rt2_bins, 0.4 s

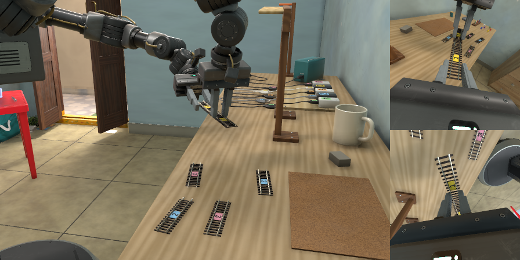R 485 -429 116, 4 23 -97, -98 18 0, 18. L 508 -310 100, -18 -91 -38, -98 19 1, 29. Camera 24 -1162 376, 45 83 -33, 88 -47 0

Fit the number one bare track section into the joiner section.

0 127 124 128 128 128 128 255 128 128 128 128 128 128 255
